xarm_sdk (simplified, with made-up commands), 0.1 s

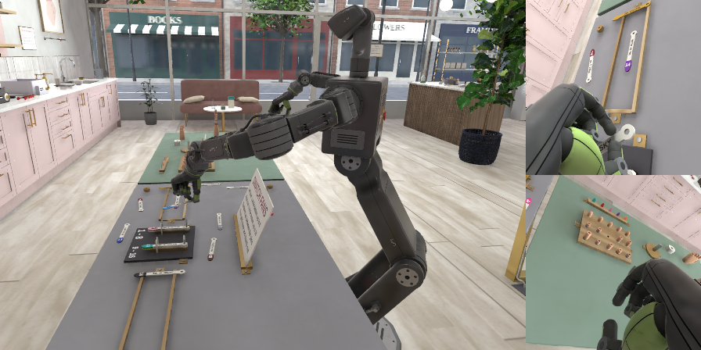R 431 -368 268, 1 0 -100, 98 20 1, 8, tips 18 30 107, 18 63 108, 6 43 74, -10 41 66, -21 39 60. L 470 351 95, 0 0 -100, -91 42 0, 2, tips 17 -34 106, 18 -57 108, 7 -45 67, -10 -41 60, -22 -40 54. Base. Camera -158 1262 561, 36 -88 -32, -92 -39 2
right.set_servo_cartesian([430.7, -367.9, 267.6, 179.5, 0.1, 101.5])
right.set_gripper_position(73)
right.move_thumb(17.6, 30.1, 106.9)
right.move_index(18.0, 63.4, 108.0)
right.move_middle(6.0, 43.3, 74.1)
right.move_ring(-9.6, 40.6, 65.7)
right.move_little(-21.1, 38.7, 59.8)
left.set_servo_cartesian([470.5, 350.9, 95.5, 179.7, 0.0, -114.7])
left.set_gripper_position(14)
left.move_thumb(17.4, -34.3, 106.3)
left.move_index(18.4, -57.1, 108.2)
left.move_middle(6.8, -44.5, 66.6)
left.move_ring(-10.3, -41.1, 59.6)
left.move_little(-21.6, -40.5, 54.0)
base.move(0.0, 0.0, 0.0)

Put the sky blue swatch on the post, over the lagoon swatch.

right.set_servo_cartesian([430.7, -367.9, 267.6, 179.5, 0.0, 101.5])
right.set_gripper_position(71)
right.move_thumb(17.7, 29.2, 106.8)
right.move_index(18.0, 63.2, 107.9)
right.move_middle(5.7, 43.5, 73.8)
right.move_ring(-9.7, 40.6, 65.4)
right.move_little(-20.5, 38.8, 59.1)
left.set_servo_cartesian([457.1, 393.8, 95.4, 179.6, -0.6, -124.2])
left.set_gripper_position(0)
left.move_thumb(17.7, -36.5, 105.0)
left.move_index(18.4, -54.2, 106.9)
left.move_middle(6.8, -44.1, 67.0)
left.move_ring(-10.0, -40.8, 59.7)
left.move_little(-21.0, -40.2, 54.1)
